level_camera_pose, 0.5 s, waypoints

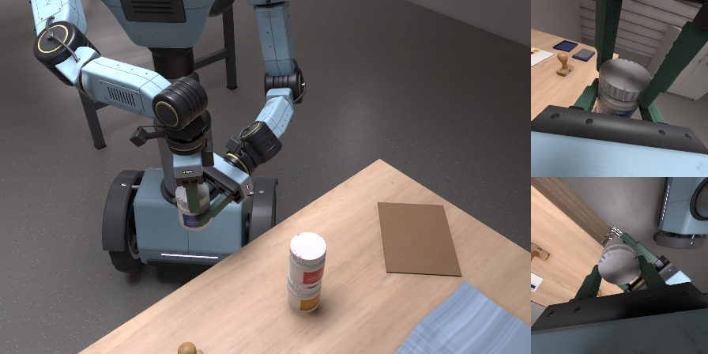R -143 668 693, 0 100 1, -13 -1 99, 63. L -152 706 686, -67 24 -71, -73 0 69, 63. Camera 838, 0 67 74, 100 1 0
R464667423500600501487499599063 L462677422433524429427500569063

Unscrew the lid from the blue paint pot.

R464667423500600500405499533053 L462677422422524443441500581053
